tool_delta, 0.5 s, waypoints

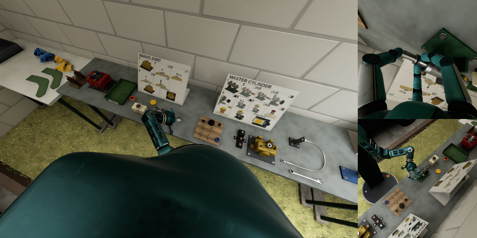R -39 726 428, 23 76 60, -93 0 36, 35, tips 0 -43 152, 16 9 152, -14 8 152. Base. Camera 801, 0 87 49, 100 0 0

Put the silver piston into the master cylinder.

R500504500500500500485t500509499i493497495m507498495
